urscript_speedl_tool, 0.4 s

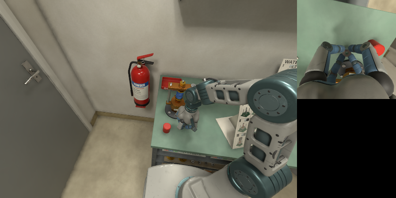R 201 682 368, 0 100 0, -72 1 70, 20, tips 0 -19 156, 21 0 157, 0 20 157, -19 0 157. Base. Camera 1559, 0 78 63, 100 0 0

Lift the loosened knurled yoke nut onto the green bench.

speedl(in_tool([0.001, -0.025, 0.082, 0.00, 0.00, 0.32]), a=5)
rq_move(246)
set_thumb([0.000, 0.000, 0.000])
set_index([0.000, 0.000, 0.000])
set_middle([0.000, 0.000, 0.000])
set_ring([0.000, 0.000, 0.000])
set_base([0.000, 0.000, 0.000])
